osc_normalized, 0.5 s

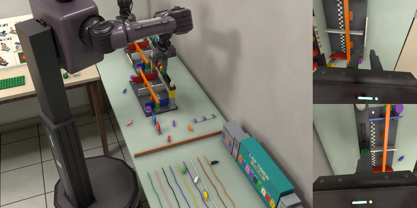R 468 -120 970, 0 0 -100, -93 37 0, 0. L 551 309 970, 0 0 -100, -92 38 0, 25. Base. Camera -514 -1220 1963, 49 59 -64, 75 -66 -3

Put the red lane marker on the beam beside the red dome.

[-0.004, -0.001, 0.027, 0.000, 0.000, 0.000, 1.00, -0.006, -0.001, 0.004, 0.000, 0.000, 0.000, 0.55, 0.000, 0.000, 0.000]
